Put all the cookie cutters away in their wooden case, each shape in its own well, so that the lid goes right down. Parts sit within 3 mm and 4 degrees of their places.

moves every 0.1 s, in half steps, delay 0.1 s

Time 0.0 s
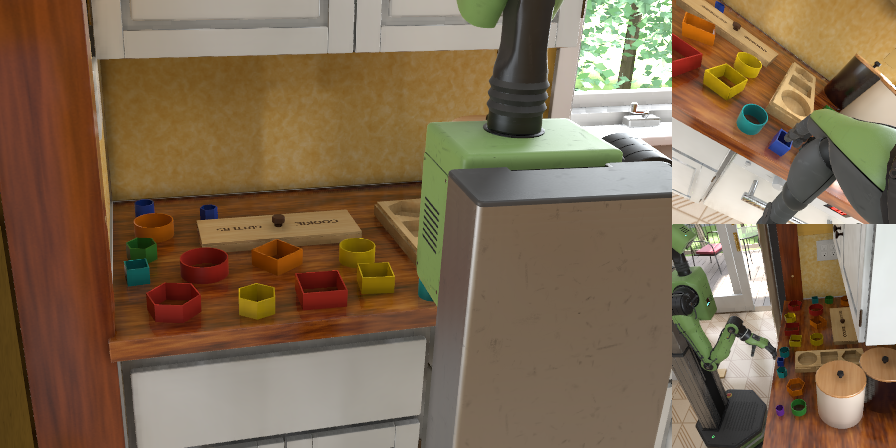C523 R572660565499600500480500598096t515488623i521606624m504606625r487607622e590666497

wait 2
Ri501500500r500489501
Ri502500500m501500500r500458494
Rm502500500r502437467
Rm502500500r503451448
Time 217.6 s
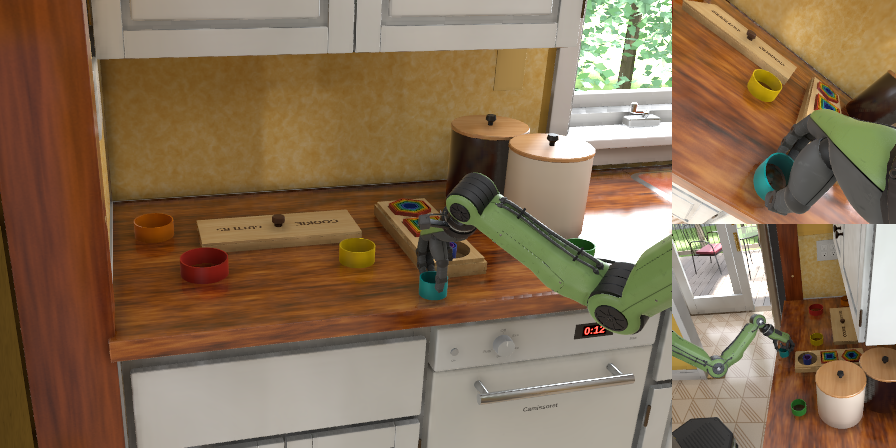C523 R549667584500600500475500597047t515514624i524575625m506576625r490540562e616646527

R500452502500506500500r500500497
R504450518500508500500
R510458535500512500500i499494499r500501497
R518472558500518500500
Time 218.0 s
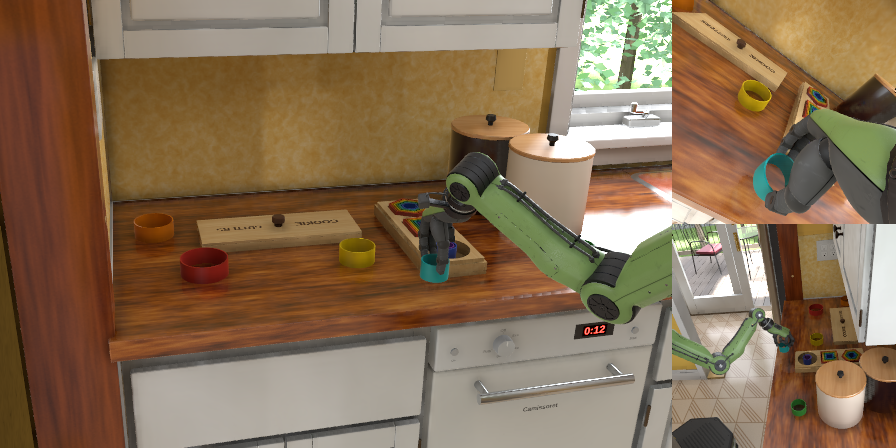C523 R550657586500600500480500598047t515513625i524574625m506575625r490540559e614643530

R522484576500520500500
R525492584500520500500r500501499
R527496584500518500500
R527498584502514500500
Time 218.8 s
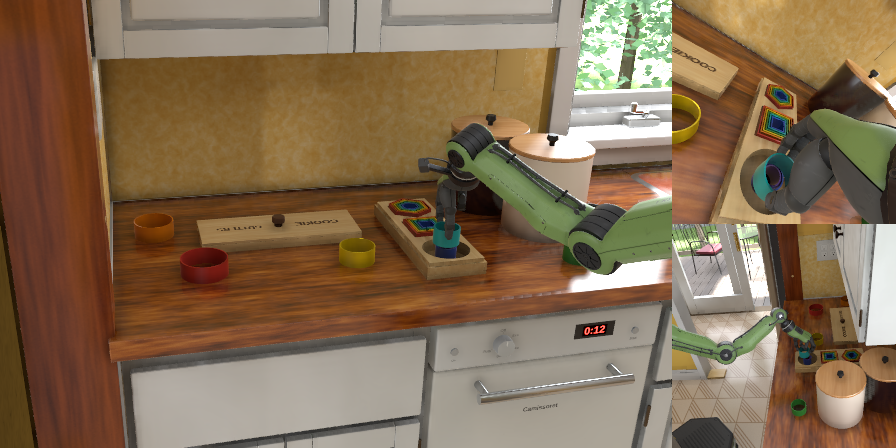C523 R559655616500600499500501600047t515513625i524574625m506575625r490543556e610627542

R503498508
hold
hold
R500508500502498500500
R498518500502496500500
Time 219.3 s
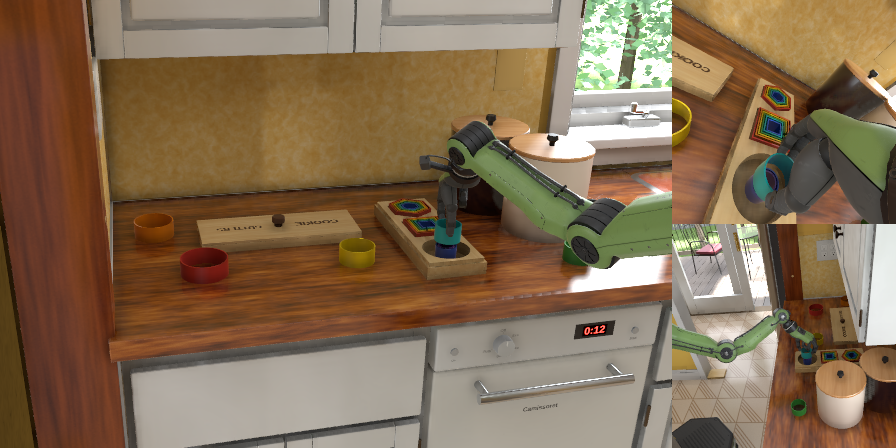C523 R559654618500600500501500600047t515513625i524574625m506575625r490543556e610625543

R498526500
R498526500
R500524500
R500522500500498500500
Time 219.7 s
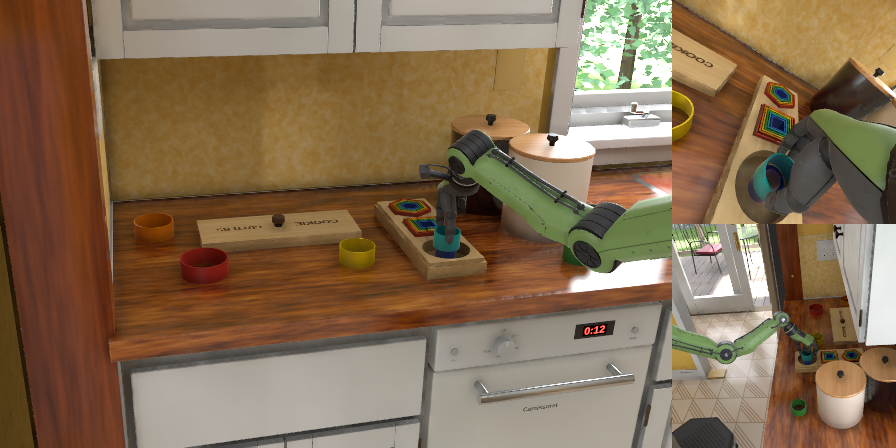C523 R559659618500600500499500600047t515513625i524574625m506575625r490543556e610627542

R500520500
R500520498
R500516498
R500512500
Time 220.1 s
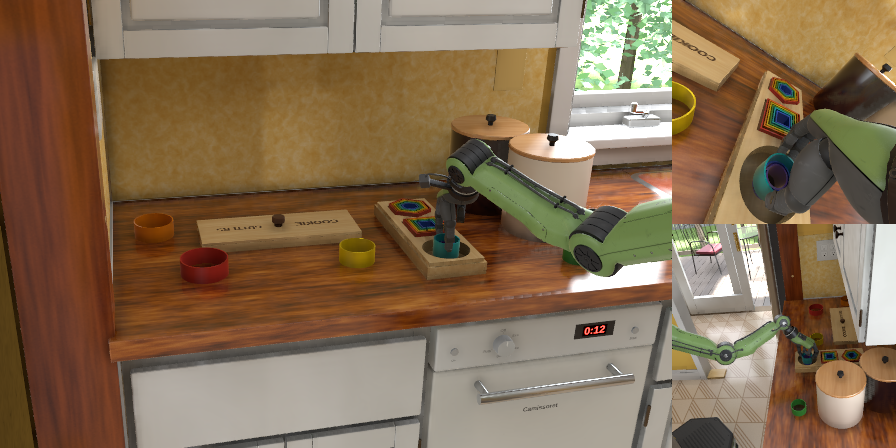C523 R559663618501600500498500600047t515513625i524574625m506575625r490543556e611628541

hold
hold
hold
Rt500507500i500497500m500497500
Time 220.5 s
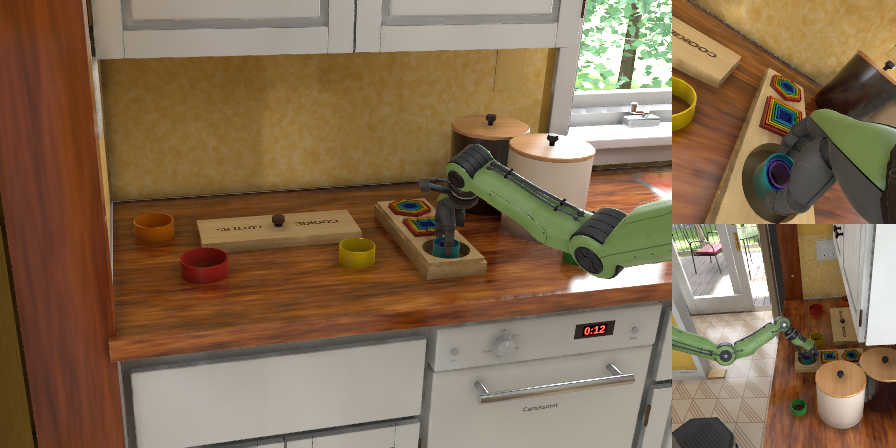C523 R559665619500600500498500600047t515513625i524574625m506575625r490543556e611629541

Rt500501500i500499500m500499500
Rt500499500i500501500m500501500
Rt500497500i500503500m500503500
Rt500497500i500504500m500504500
Rt500494500i500509500m500509500r500499502
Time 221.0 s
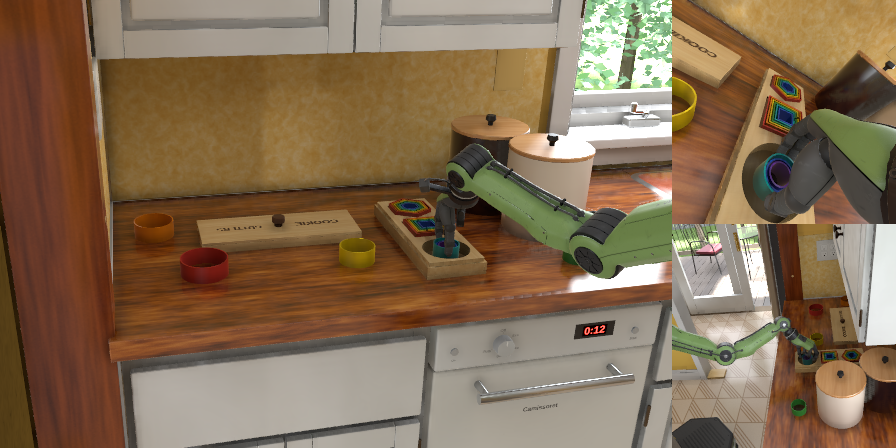C523 R559665619500600500498500600051t515511625i524576626m506577626r490543556e611629541

Rt500497500r500499505
Rt500499500r500499505
Rr500499506
Rt501501500r500499505
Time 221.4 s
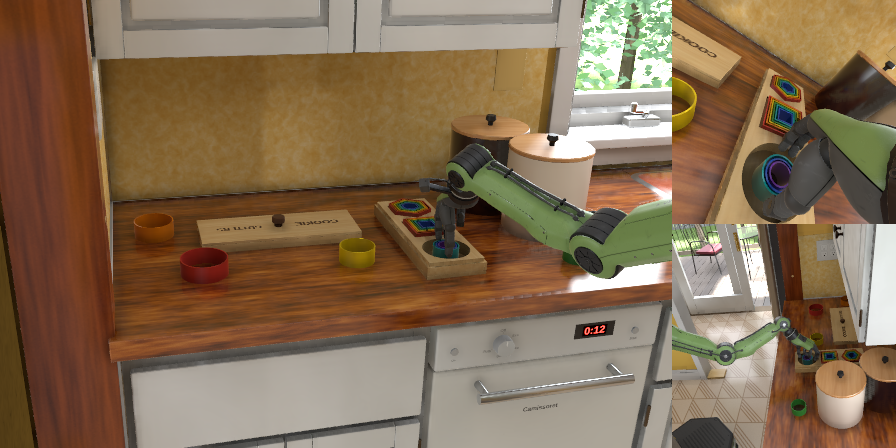C523 R559665619500600500498500600063t514507625i524585626m506586626r490542560e611629541

R498496498r500499504
R498486498
R500476500
R500466500
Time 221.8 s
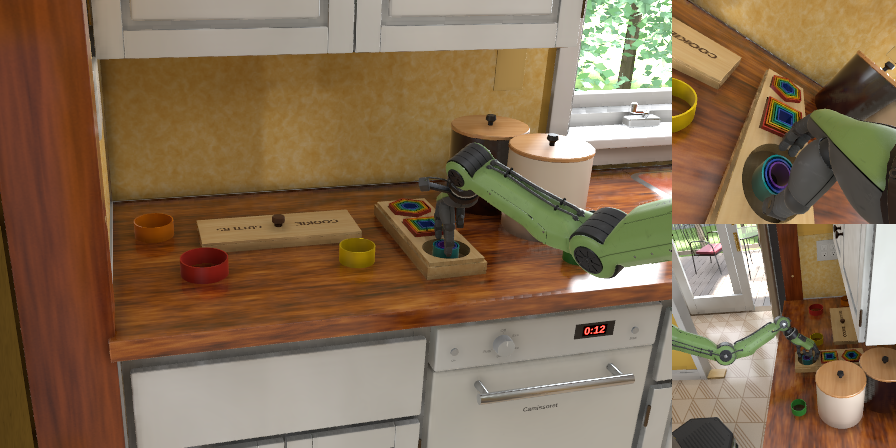C523 R559664618500600500498500600063t515508625i524585626m506586626r490540565e611629541

R508462499500504500500
R520464498500512500500
R536472496500518500500
R550484495500526500500
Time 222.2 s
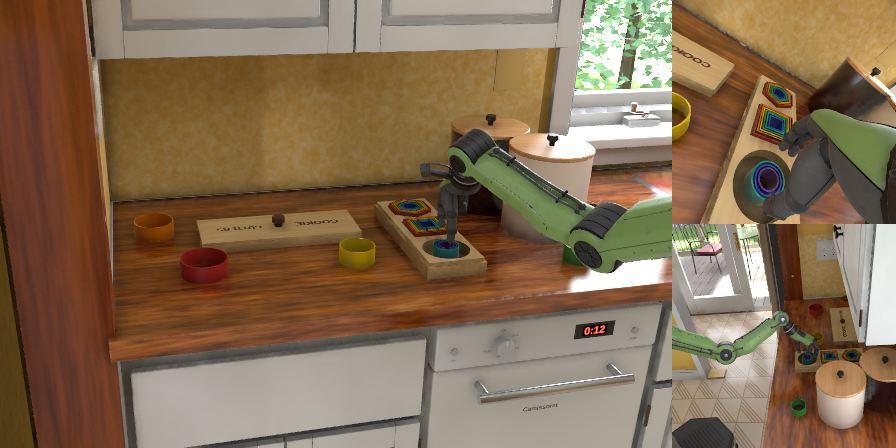C523 R561657618500600501502499600063t515508625i524585626m506586626r490540566e611627542

R558492494500530500500
R558496494500532500500
R550498495498528500500
R538500496498522500500
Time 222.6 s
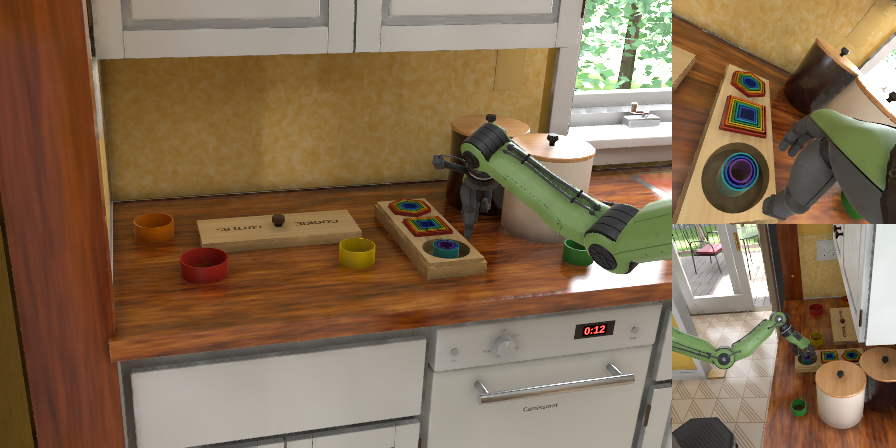C523 R571654617500600501521499598063t515508625i524585626m506586626r490540566e618628544

R524500498500514500500
hold
hold
hold
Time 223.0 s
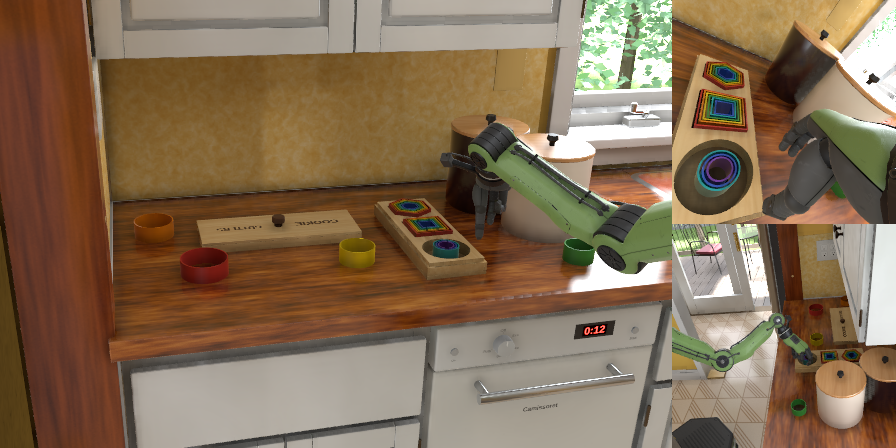C523 R577654617500600500532500595063t515508625i524585626m506586626r490540566e621628544

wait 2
B500500495
B500500482
R502498500 B500500463
R504500502 B500500447
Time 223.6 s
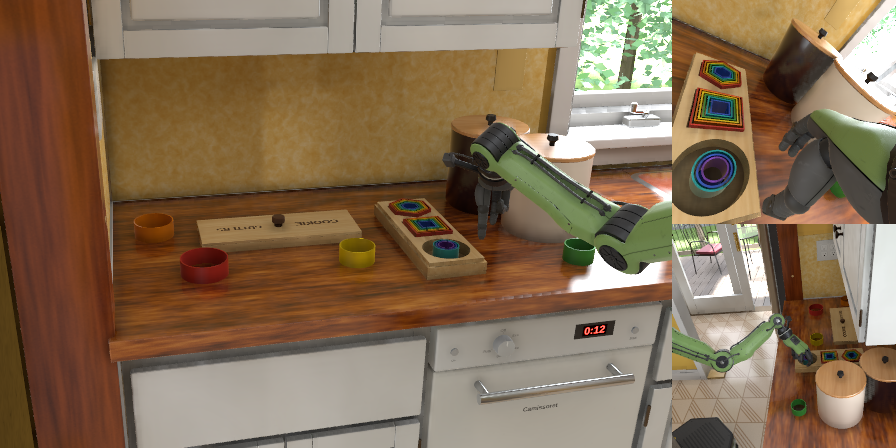C523 R580654617500600500534500594063t515508625i524585626m506586626r490540566e623628544

B500500437
R502500502 B500500436
R500498500500500500500 B500500443
B500500457
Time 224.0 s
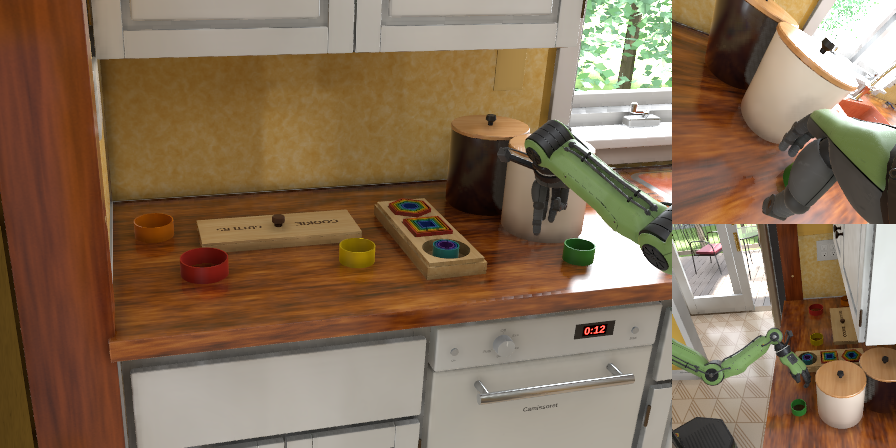C523 R613654624500600500549500587063t515508625i524585626m506586626r490540566e643628544

R498500498 B500500475
R496500498
hold
R496500498
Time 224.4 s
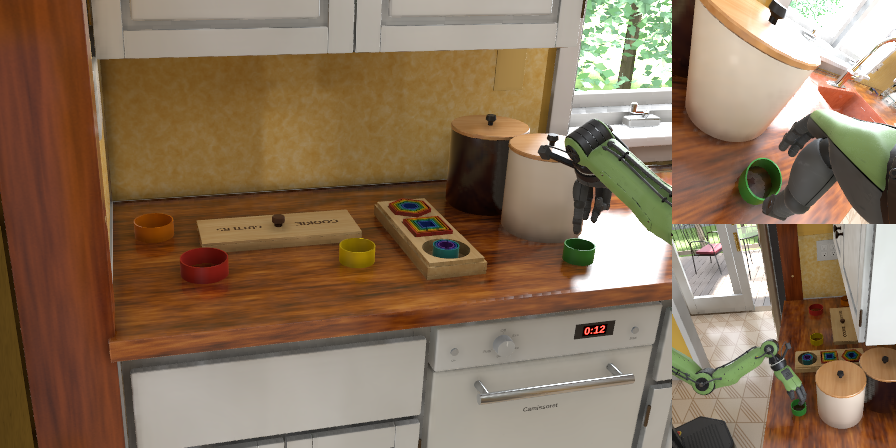C523 R629654625500600500556500583063t515508625i524585626m506586626r490540566e652628543

R500500498
hold
hold
hold
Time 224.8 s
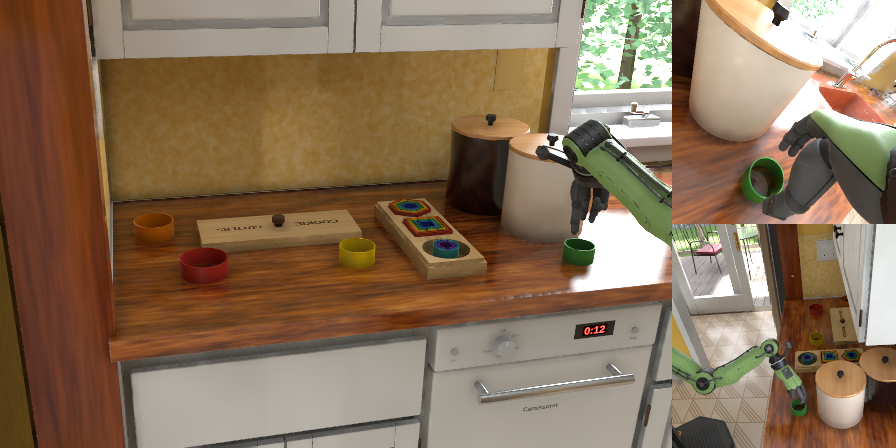C523 R628654625500600500556500583063t515508625i524585626m506586626r490540566e652628543

R503514506t500495500i500505500m500505500
R507530511t500493500i500508500m500507500
R509542511
R507542509500498500500
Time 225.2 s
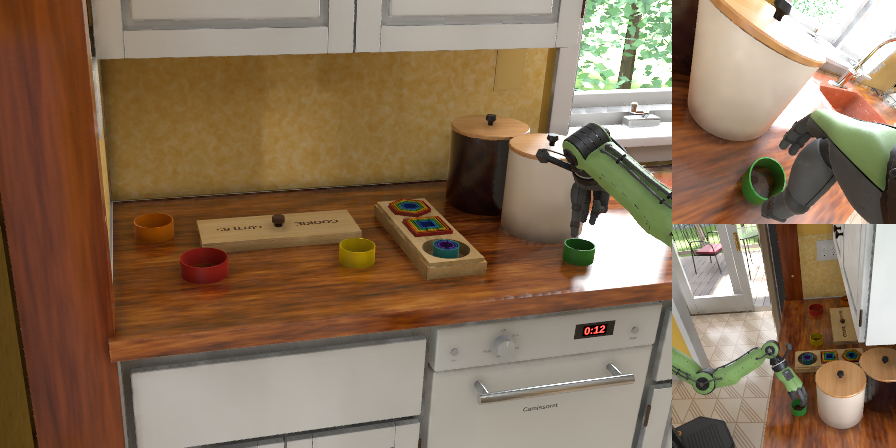C523 R629657626500600500556500583071t515504625i524590626m506590626r490540566e652629543

R502538504
R500532500500498500500
R500522500500498500500
R500516500500498500500
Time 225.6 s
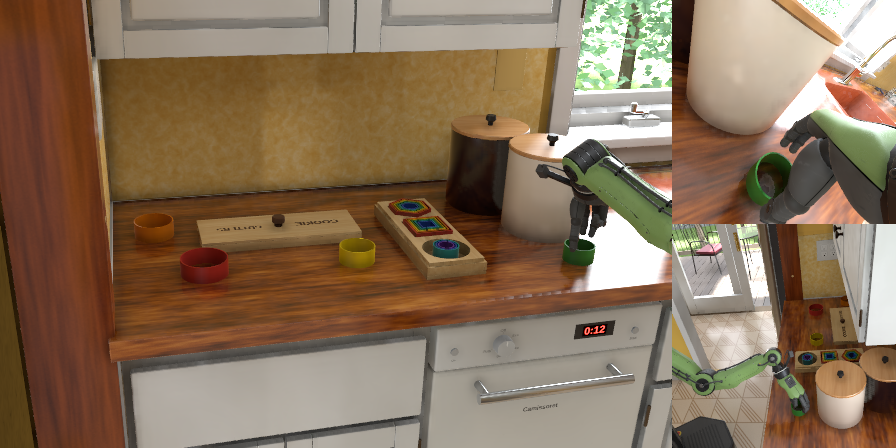C523 R630665627500600500555500584077t515501625i524593626m506593626r490540566e652630541

hold
hold
hold
Rt500503500i500497500m500496500
Rt500504500i500496500
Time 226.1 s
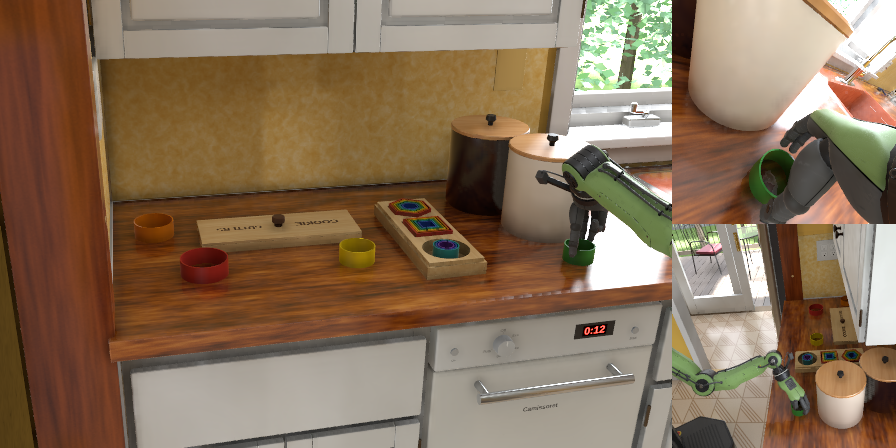C523 R630667627500600500554500584077t515501625i524593626m506593626r490540566e652631541

R500500500i500496500m500495500
Rt500504500i500496500m500495500
Ri500496500m500495500
Rt500503500i500496500m500495500
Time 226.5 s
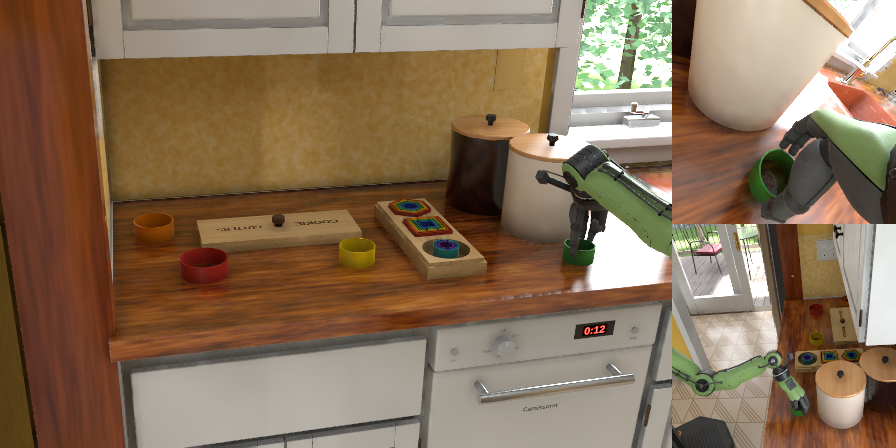C523 R630667627500600500554500584068t515505625i524588626m506587626r490540566e652631541

Rt500503500i500496500m500495500
Rt500503500i500495500m500495500
Rt500499500i500495500m500499500
Ri500495500
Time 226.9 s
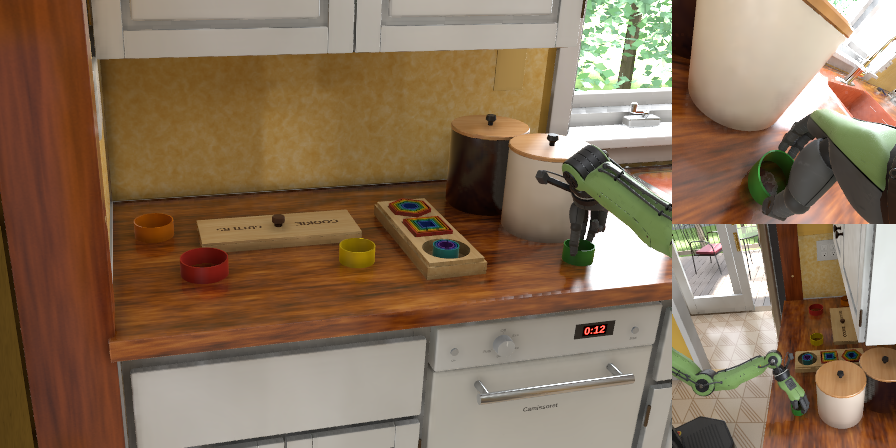C523 R630667627500600500554500584060t516507625i524582626m506582626r490540566e652631541

Ri499500500m500499499
Rt500506500i500499500m500496499
Rt500511500i500497500m500495499r500500497
Rt500513499i500495499m500494499
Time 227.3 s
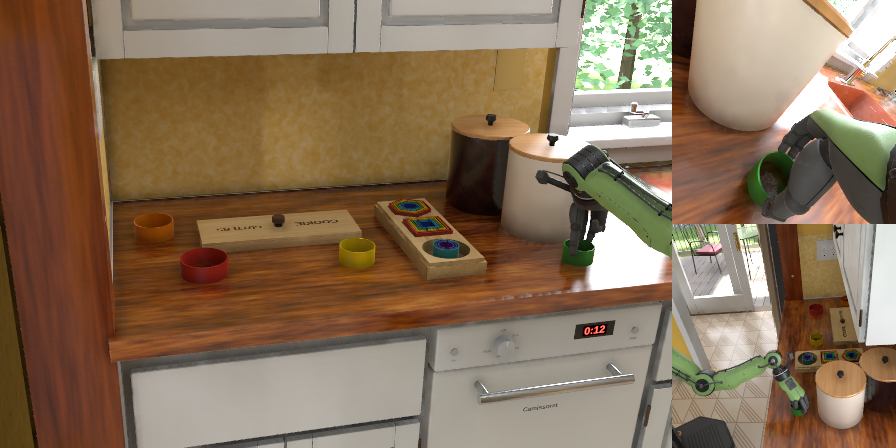C523 R630667627500600500554500584059t515506625i524580626m506580625r490540566e652631541

R500498500i499494499r500500497
R500488500t501512499i499493499m500493499r500500497
R500476500500502500500
R500462500r500500497
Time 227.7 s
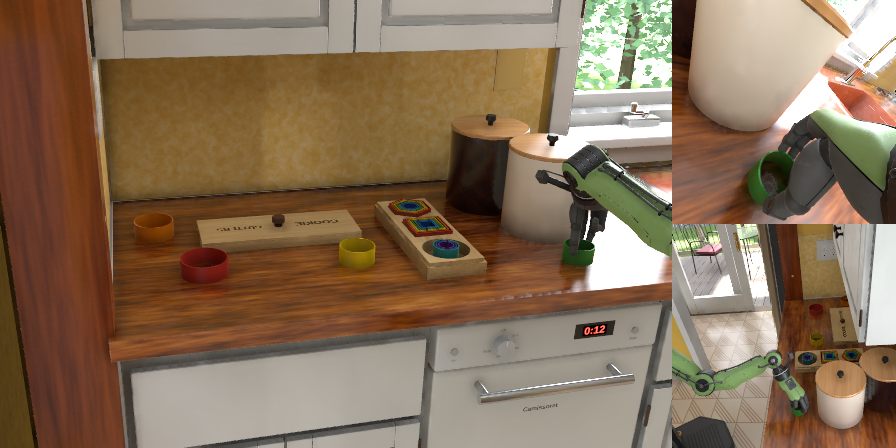C523 R630667627500600500554500584057t515508624i524580625m506580625r490540562e652631541

R498456498500502500500
R483456496500496500500i499494500r500501497
R465460494500486500500
R441472492500474500500
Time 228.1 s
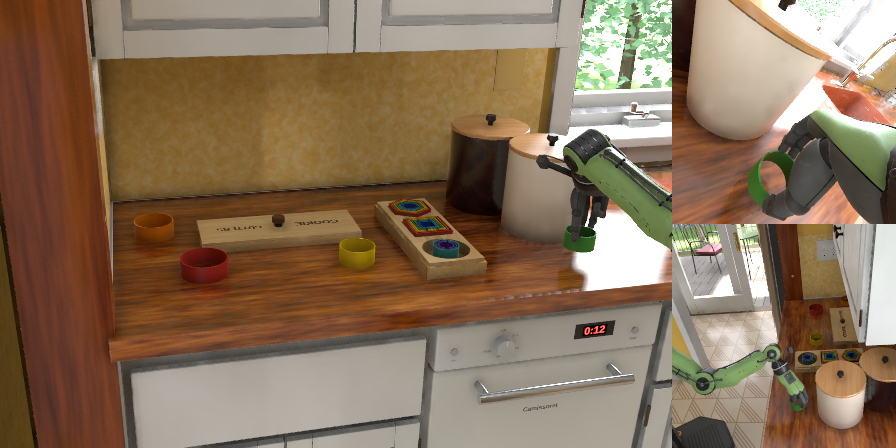C523 R629658627500600500554500584057t516508624i524579625m506580625r490541558e651628543

R423484490500466500500r500501499
R410494489500462500500
R408498487500462500500
R408500487500462500500i500494499r500501499
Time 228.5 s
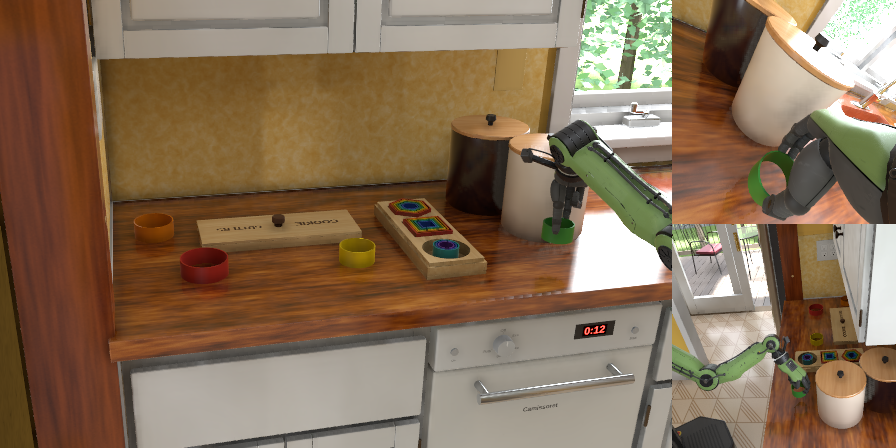C523 R615654625500600500535500594057t516508624i523579626m506580625r490542557e645629542

R404500488500462500500
R402500486500462500500
R398498486500462500500
R394500487500462500500
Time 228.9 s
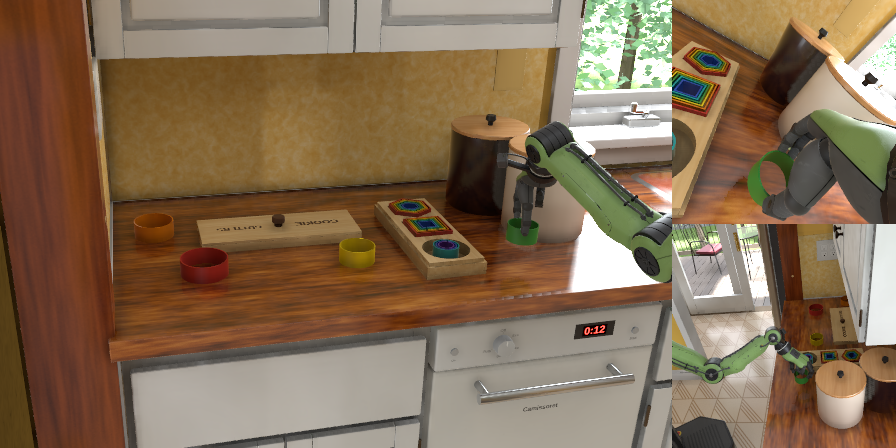C523 R596654622500600500508500600057t516508624i524579625m506580625r490543556e635630541

R390498487500462502500
R388500485500462502500
R392498485500464500500
R408498485500470500500
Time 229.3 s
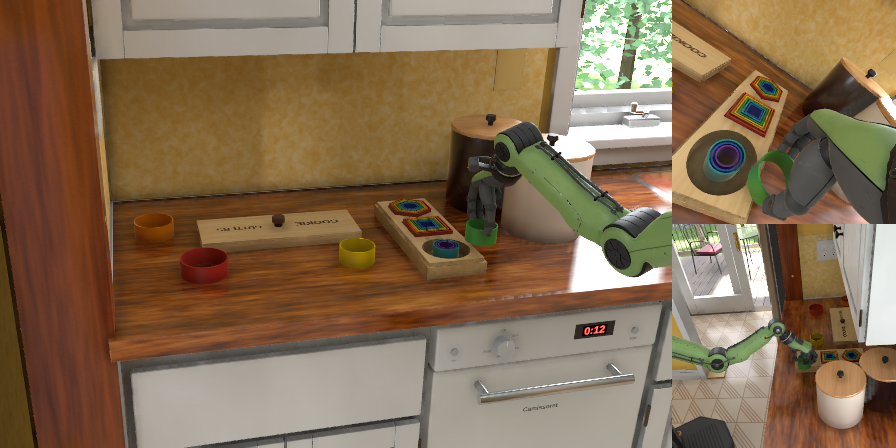C523 R574654620500600500481500598057t516508624i524579625m506580625r490543556e621627539

R433498491500480502500
R463500496500490502500
hold
hold
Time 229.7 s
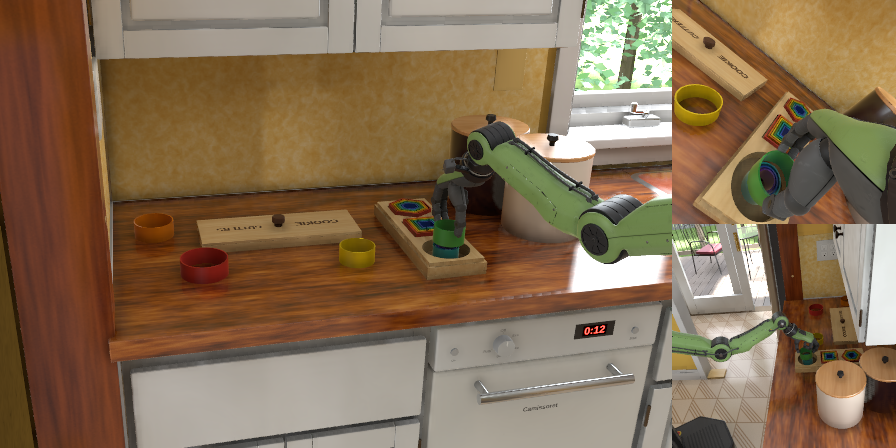C523 R560654618500600500466500594057t516508624i524579625m506580625r490543556e612621538

hold
R500500498
R500502498502498500500
R498506502502494498500
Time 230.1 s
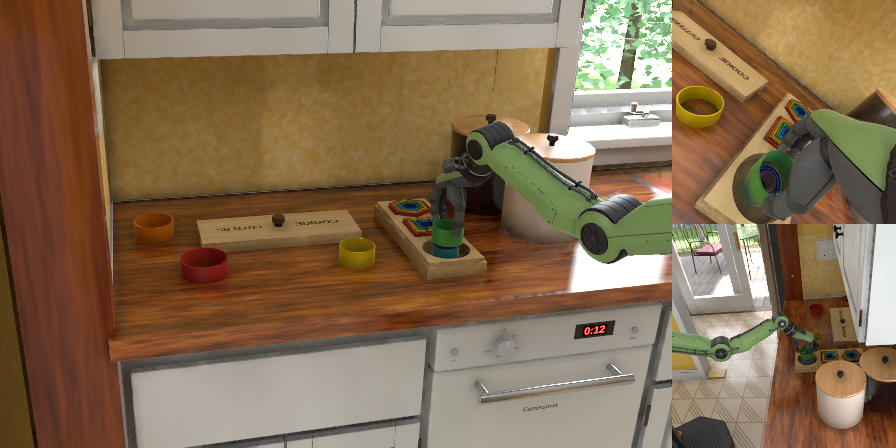C523 R559654618500600500466500594057t516508624i524579625m506580625r490543556e612621538

R498512504502492496500
R498518504502494496500
R500526502
R500526500
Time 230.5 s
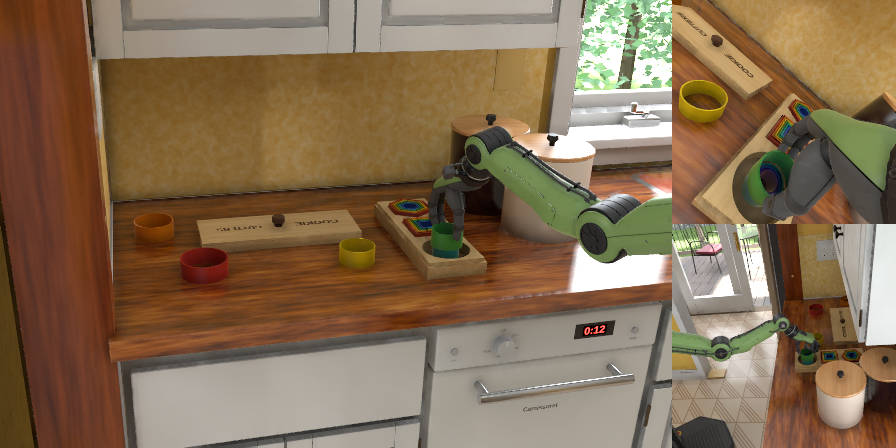C523 R559657619502600501462500592057t516508624i524579625m506580625r490543556e612621538

R500524500
R500522500500500500500
R500522500
R498516500
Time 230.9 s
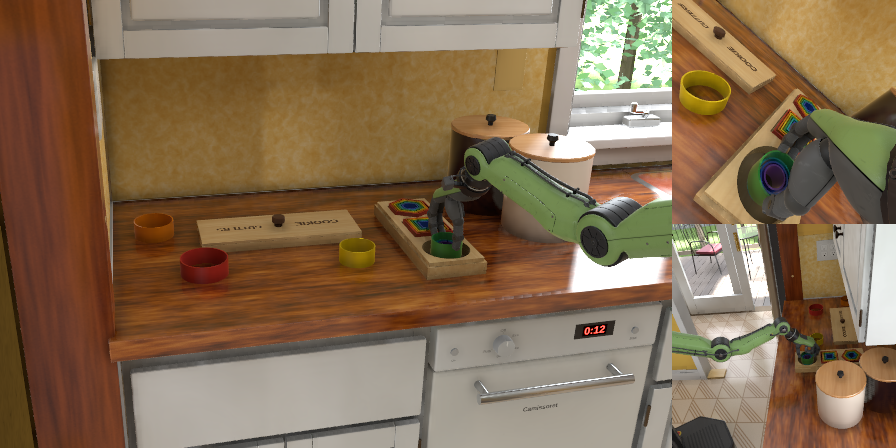C523 R559662619502600501462500592057t516508624i524579625m506580625r490543556e612622538

R498510498
R500504500
hold
hold
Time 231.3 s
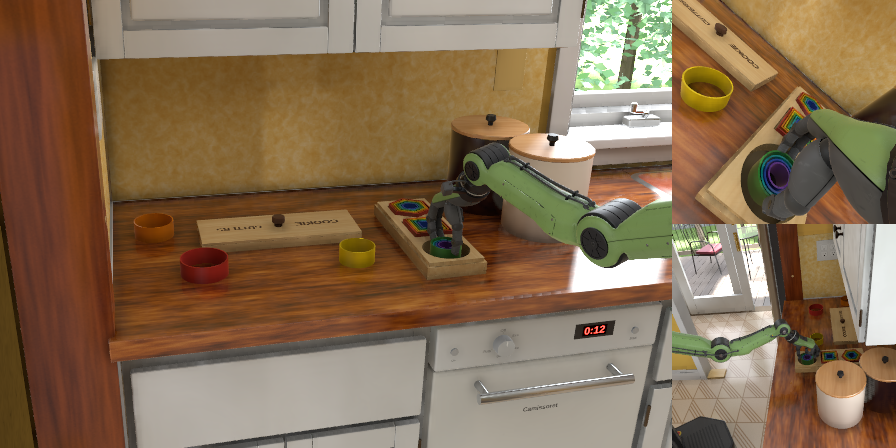C523 R559664619502600501462500592057t516508624i524579625m506580625r490543556e612623537

hold
Rt500506500i499497500m500497499
Rt500499500i500499500m500499500
Rt500499500i500502500m500502500
Rt500498500i500503500m500503500
Rt500497500i500504500m500504500
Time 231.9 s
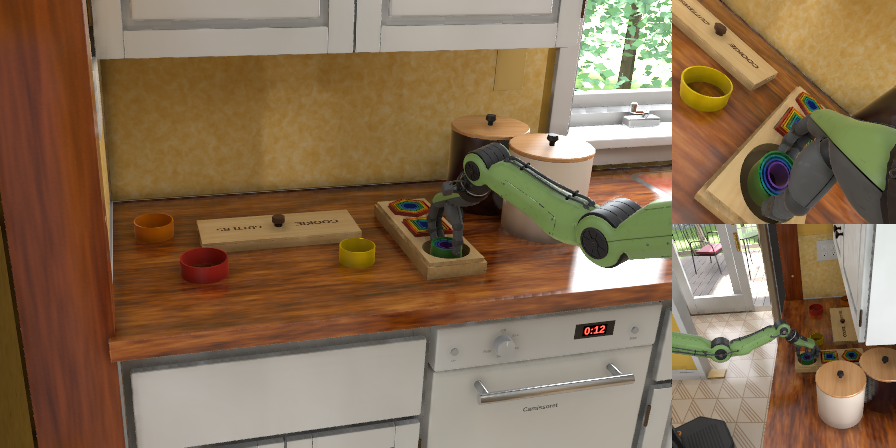C523 R559664619502600501462500592059t516506624i524580625m506580625r490543556e612623537

Rt500493500i500510500m500509500r500499502
Rt500497500m500508500r500499505
Rr500499505
Rt500502500r500499506
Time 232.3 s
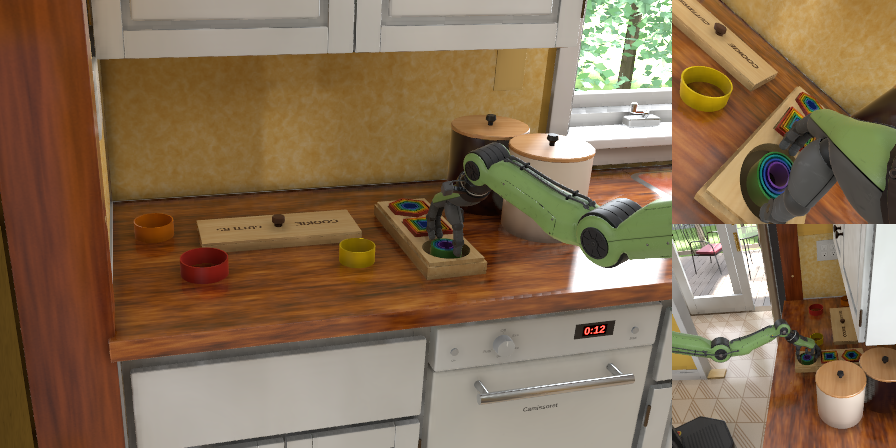C523 R559664619502600501462500592073t516501624i524590626m506589625r490542558e612623537

Rr500499505
R500496498r500499504
R500488498
R500478500
